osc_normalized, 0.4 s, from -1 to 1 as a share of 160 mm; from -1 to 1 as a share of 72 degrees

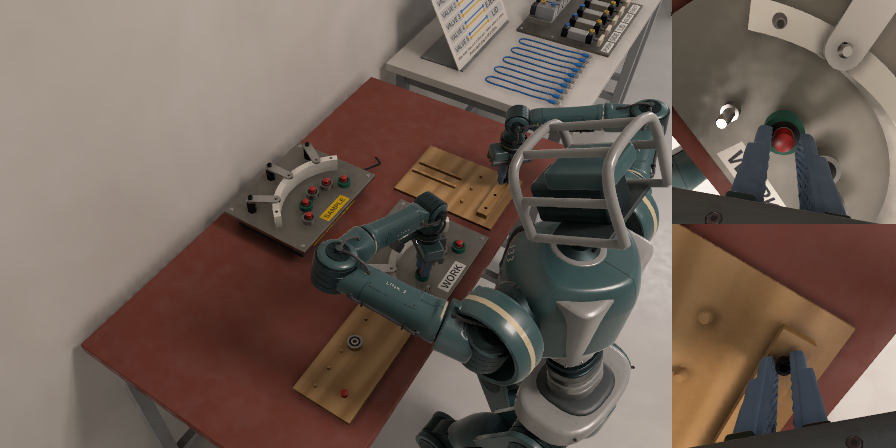R 400 -383 29, 0 0 -100, -58 -82 0, 12. L 346 32 45, 0 0 -100, 88 -48 0, 21. Base. Camera -215 813 1239, 51 -45 -74, -69 -72 -3

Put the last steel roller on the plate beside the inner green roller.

[0.000, 0.000, 0.000, 0.000, 0.000, 0.000, 1.00, 0.001, 0.020, 0.073, -0.001, 0.001, 0.010, 0.45, 0.000, 0.000, 0.000]
